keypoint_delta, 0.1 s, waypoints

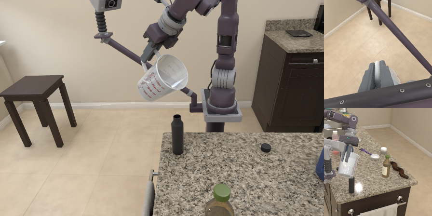R -65 248 740, -51 74 43, 65 0 76, 12. Camera 1503, -3 52 86, 100 6 0

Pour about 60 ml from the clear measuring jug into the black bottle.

R492554504491480520477480503
